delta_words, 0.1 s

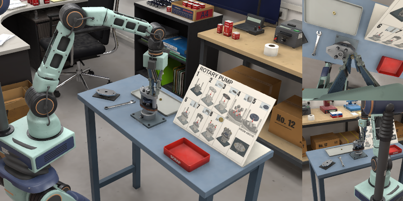R 30 810 1530, 0 100 0, 93 0 -37, 12. Base. Camera 981, 1 49 87, 100 -2 0

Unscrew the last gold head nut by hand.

R away 1 ccw 29 close 6 B500500500
